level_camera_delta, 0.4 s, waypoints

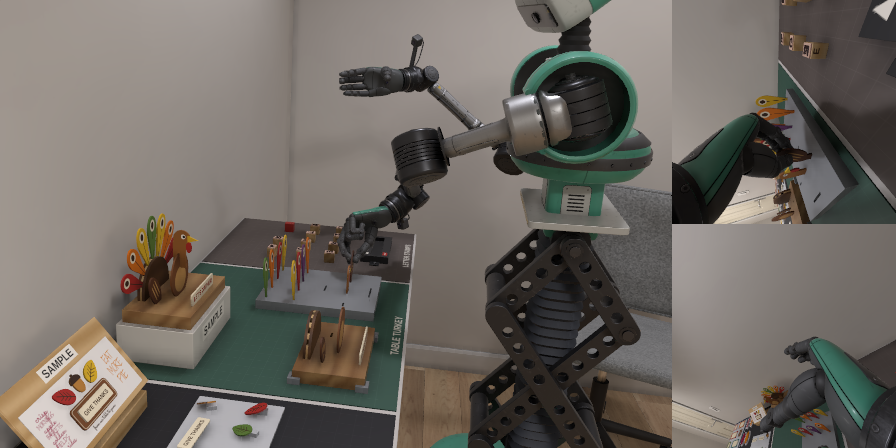R 80 131 1628, -37 1 -93, -93 5 37, 96, tips 15 -12 123, 21 106 124, 4 106 125, -13 107 122, -28 104 102. L 67 519 1382, -20 64 -74, 97 5 -22, 0, tips 15 -42 124, 23 -55 125, 6 -55 125, -10 -42 57, -22 -41 52. Base. Camera 589, 2 30 95, 100 -5 0

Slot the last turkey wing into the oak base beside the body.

R500500500 L500428497500499500500t503479491i498511495m500510495r499499499l500500499 B500500500
